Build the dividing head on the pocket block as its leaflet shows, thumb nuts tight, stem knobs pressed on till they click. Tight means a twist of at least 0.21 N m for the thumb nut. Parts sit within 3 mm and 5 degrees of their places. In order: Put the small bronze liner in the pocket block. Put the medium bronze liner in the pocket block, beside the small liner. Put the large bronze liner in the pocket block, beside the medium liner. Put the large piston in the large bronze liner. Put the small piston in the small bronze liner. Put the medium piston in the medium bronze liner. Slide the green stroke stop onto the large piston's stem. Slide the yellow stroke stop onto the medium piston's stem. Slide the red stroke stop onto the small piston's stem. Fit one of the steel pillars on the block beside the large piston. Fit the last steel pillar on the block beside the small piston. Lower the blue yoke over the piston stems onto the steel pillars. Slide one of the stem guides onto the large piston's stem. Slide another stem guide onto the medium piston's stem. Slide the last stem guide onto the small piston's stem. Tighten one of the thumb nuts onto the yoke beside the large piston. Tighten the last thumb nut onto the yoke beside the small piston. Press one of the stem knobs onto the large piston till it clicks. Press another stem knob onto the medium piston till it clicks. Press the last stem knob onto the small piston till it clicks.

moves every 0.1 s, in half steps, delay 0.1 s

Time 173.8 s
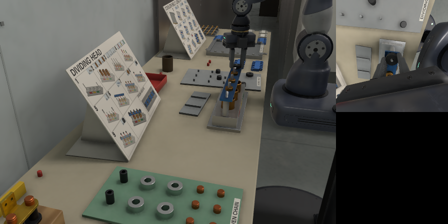C527 R561609560499600500600501502030e621491544

R502500501498610499500
R502500501501608498500
R502500501501608498500
R502500501498608499500
R502500501498608499500
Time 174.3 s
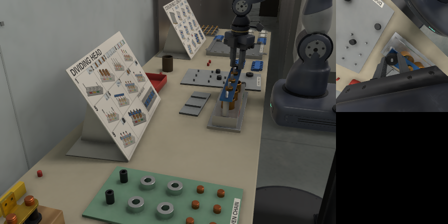C527 R561609560499600500552501415030e621491544

R502500501500602500500
R502500501500562500500
R502500501500522500500
hold
hold
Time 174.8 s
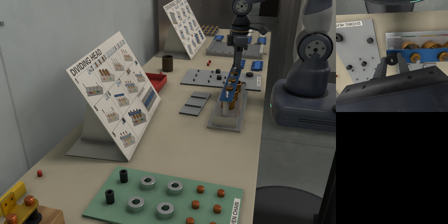C527 R561609560499600500496500400030e621491544

R502498501500500500510
R502498501500500500508
hold
R499500502
R499500502500492500500
R500500500500454500500
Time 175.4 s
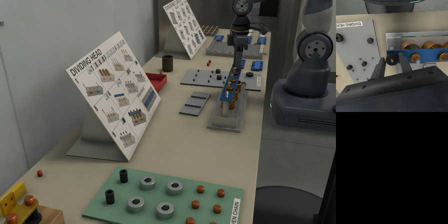C527 R561609560499600500496500400038e621491544

R500500500500414500500
R500500500500394500500
R502500501500392500500
R502500501500390500500
R500500500500394500500
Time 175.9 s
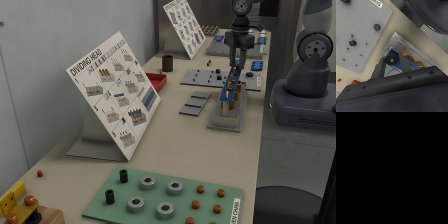C527 R561609560499600500566500425038e621491544

R500498500499394502500
R500498500499392502500
R501500503500392500500
R501500503500394500500
R500500500500390500500
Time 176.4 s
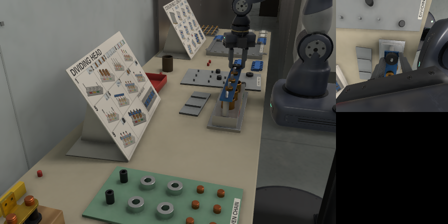C527 R561609560499600500598501518038e621491544

R500500500502390501500
R502500501500392500500
R502500501500394500500
R500500500499392502500
R500500500500390500500
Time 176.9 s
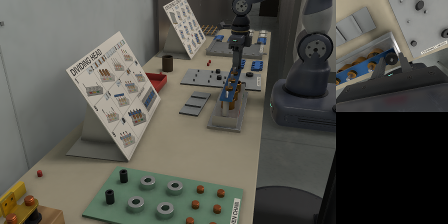C527 R561609560499600500535500594038e621491544

R501498503500390500500
R500498500500390500500
R500500500500394500500
R502500501500392500500
R502500501499390502500
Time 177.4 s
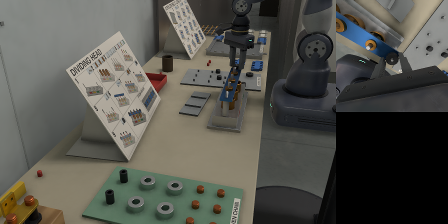C527 R561609560500600500436500577038e621491544

R502500501499392502500
R499500502502392501500
R499500502502392501500
R500500500500392500500
R502500501500392500500
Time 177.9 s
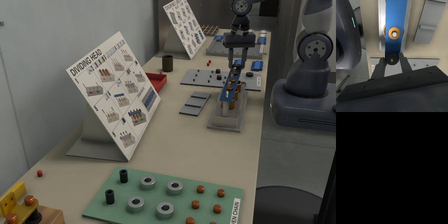C527 R561609560499600500401499484038e621491544

R502498501499390502500
R500498500499400502485
R500500500500436500500
R502502501500486500500
R502502501500544500500
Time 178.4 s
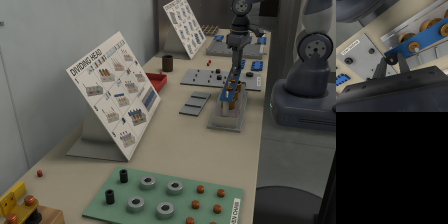C527 R561609560499600500451499413031e621491544

R502502501500588500500
R502502501500606500500
R502502501501610498490
R502502501499610497500
R502502501498612499500
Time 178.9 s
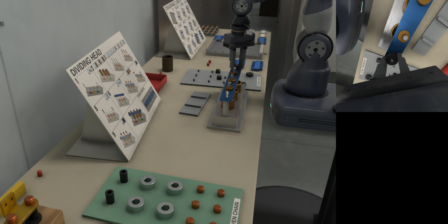C527 R561609560499600500405499468030e621491544

R502502501500612500500
R502502501500612500500
R502502501498610499500
R502502501498612499500
R502502501501610498500
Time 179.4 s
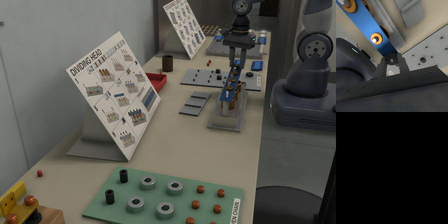C527 R561609560499600500426499567030e621491544

R502502501501612498500
R502502501498612499500
R502502501498610499500
R502502501498608499500
R502500501498610499500
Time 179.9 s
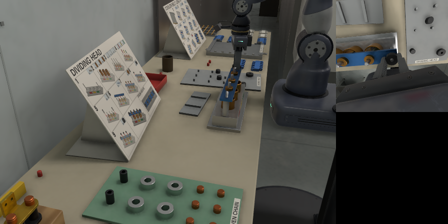C527 R561609560499600500520500598029e621491544

R502500501498610499500
R502500501498608499500
R502500501498608499500
R502500501498610499500
R502500501498612499500
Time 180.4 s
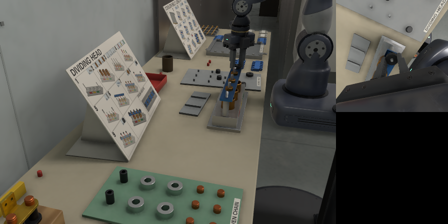C527 R561609560499600500594501533029e621491544

R502500501498608499500
R502500501498608499500
R502500501500608500500
R502500501500608500500
R502500501498606499500
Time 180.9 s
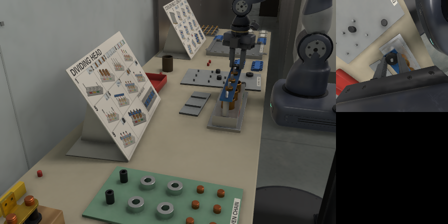C527 R561609560499600500575501434029e621491544

R502500501498608499500
R502500501498600499500
R502500501498562499500
R502500501498522499500
hold
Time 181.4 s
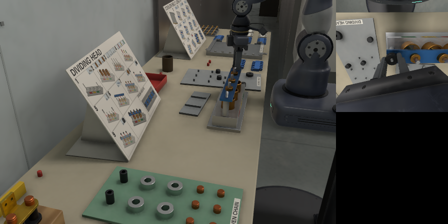C527 R561609560499600500497500400029e621491544

hold
R502500501498498499510
R502500501498498499509
hold
hold
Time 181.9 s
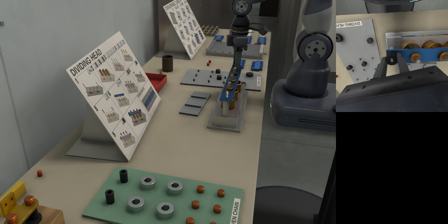C527 R561609560499600500495500400029e621491544

hold
hold
R500500500500494500500
R502500501500458500500
R502500501500418500500
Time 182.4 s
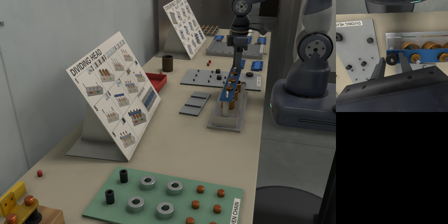C527 R561609560499600500501500400038e621491544

R500498500500402500500
R500498500499400502500
R500500500499396502500
R501500503502398501500
R501500503502396501500
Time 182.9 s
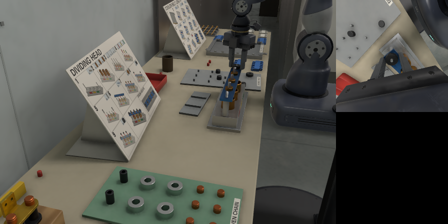C527 R561609560499600500582501442038e621491544

R500500500500400500500
R500500500500400500500
R500500500500398500500
R502498501500398500500
R502498501500398500500
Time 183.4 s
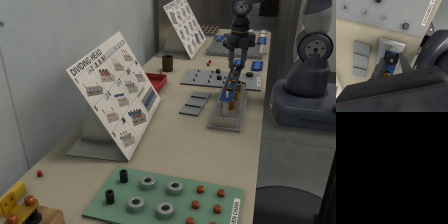C527 R561609560499600500594501535038e621491544

R500500500500398500500
R500500500500398500500
R500500500500398500500
R502500501500398500500
R502500501500400500500
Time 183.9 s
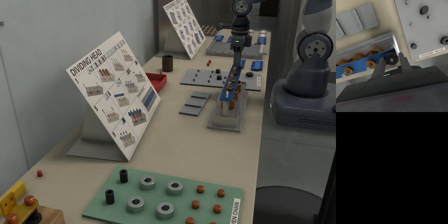C527 R561609560499600500524500597038e621491544

R499500502500398500500
R499500502500398500500
R502500501500400500500
R502498501499400502500
R500498500499398502500
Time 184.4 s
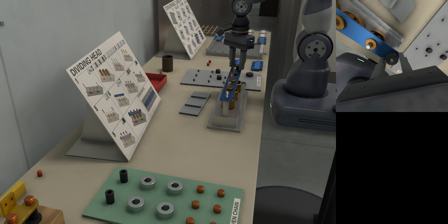C527 R561609560499600500434500575038e621491544

R500500500502396501500
R502500501502398501500
R502500501500400500500
R500500500500398500500
R499500502500396500500
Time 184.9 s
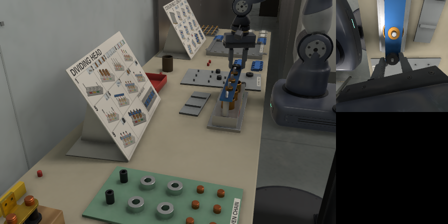C527 R561609560499600500401499487038e621491544

R501500503500396500500
R502500501500398500500
R500498500499404502500
R500498500499444502500
R502500501500480500500
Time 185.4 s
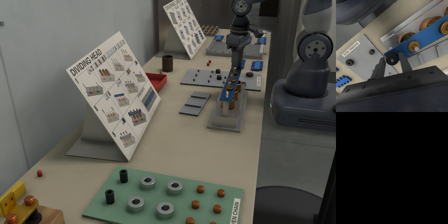C527 R561609560499600499450499414038e621491544

hold
R500500500500500500484
hold
hold
R501502503
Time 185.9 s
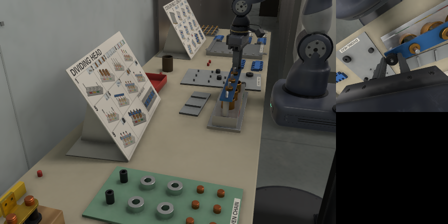C527 R561609560499600500453499412031e621491544

R501502503500508500500
R501502503500544500500
R501502503500582500500
R501502503500600500500
R501502503500602500500
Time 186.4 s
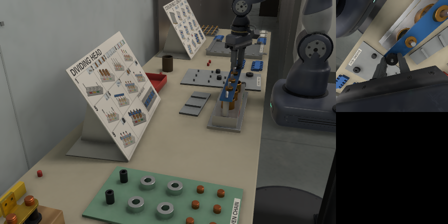C527 R561609560499600500421499438031e621491544

R501502503500604500500
R501500503500604500500
R501500503501602498500
R501500503499600497500
R503500502498604499500
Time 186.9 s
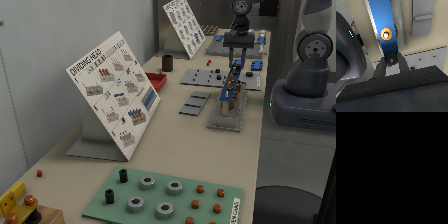C527 R561609560499600500405499530031e621491544

R503500502500604500500
R503500502501604498500
R503500502499602497500
R503500502498602499500
R503500502498602499500
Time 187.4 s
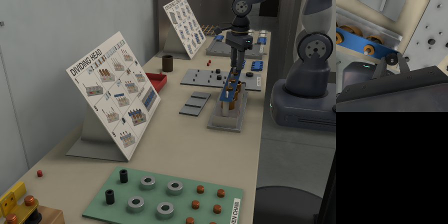C527 R561609560499600500471500596031e621491544

R503500502498602499500
R503500502498604499500
R502500501498602499500
R503500499498602499500
R503500499498602499500
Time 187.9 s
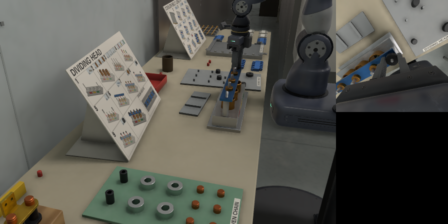C527 R561609560499600500563501578031e621491544

R503500499498602499500
R503500499498604499500
R502500501498596499500
R502500501500558500500
R502500501
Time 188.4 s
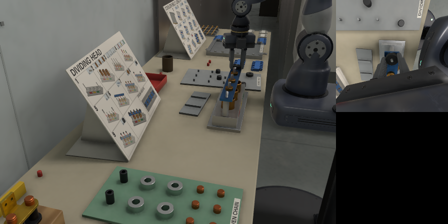C527 R561609560499600500600501499029e620491544

hold
R502500501500502500492
hold
R502500501500502500510
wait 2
R501498503500500500500
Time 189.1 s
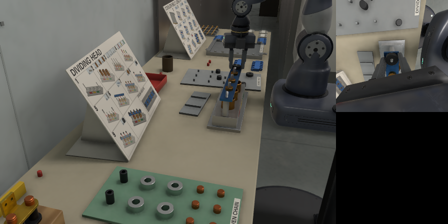C527 R561609560499600500600501495039e620491544

R499496502
R500480500
R502464501500498500500
R508460510500492500500
R512468522500486500500
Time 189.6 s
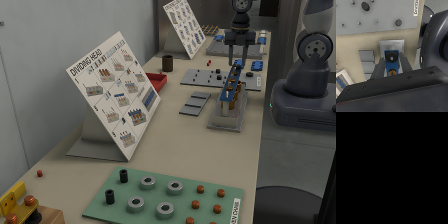C527 R561605560499600500600501496039e624491543

R518490534500476500500
R524514543500468500507
R527526547500466500500
R526526548500466500500
R527524549501464498500
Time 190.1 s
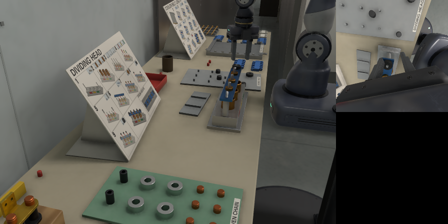C527 R567604570499600500598501519046e626491542

R527524549501464498500
R527526549500466500500
R527526547500466500500
R527524547502464501500
R526524548503464499500
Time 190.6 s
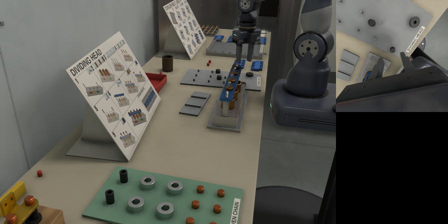C527 R574611583500600499586501551046e620492547

R528524548501466498500
R526524548500466500500
R526524548502464501500
R527524547503464499500
R527524547501466498500
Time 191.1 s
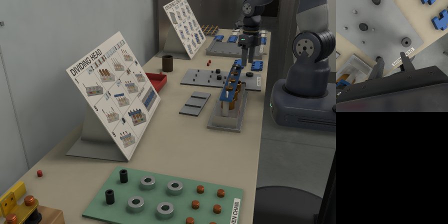C527 R581618596499600499565501576046e614493556

R523522542500470500500
R514524526500482500500
R507522512501492498500
R502514504
hold
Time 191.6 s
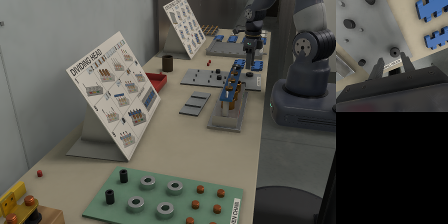C527 R587625606500600500546500589046e611496566

R500500500502500501500
R500498500
hold
R500502500
R503510502
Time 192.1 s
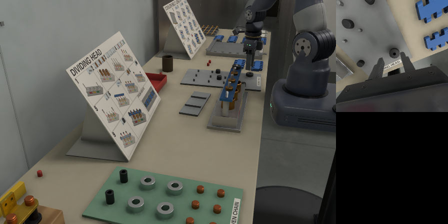C527 R587625606500600500546500589046e611496566

R507520507
R507530507
R506534506
R503530502
R502522501
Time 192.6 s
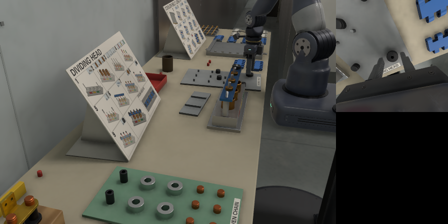C527 R588632607500600500546500589046e608498573

R501512498
hold
hold
R500498500500500500476
hold
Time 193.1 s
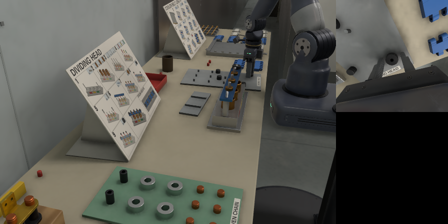C527 R588635607500600500546500589046e606500576

hold
hold
hold
hold
R500496500
R501480498500500500490
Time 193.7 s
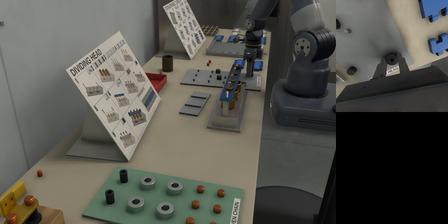C527 R588635607500600500546500589030e606500575

R499462494500496500500
R496452478500486500500
R491450460500476500500
R488456446500468500500
R485464440500466500500
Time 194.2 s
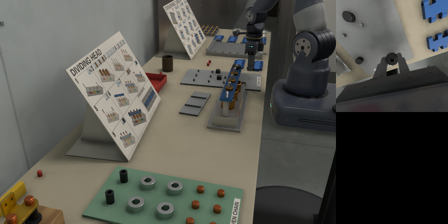C527 R587625602500600501536499593030e611495564

R486468438497464501500
R486466438497464501500
R485468440500464500500
R485470440500464500500
R483470438497462501500
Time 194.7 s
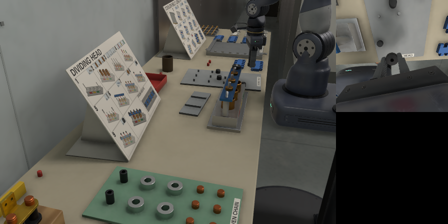C527 R583615585500600501503499600030e621491547

R483472438497462501500
R482474440500464500500
R479474441500464500500
R479476441497464501500
R478476440497462501500
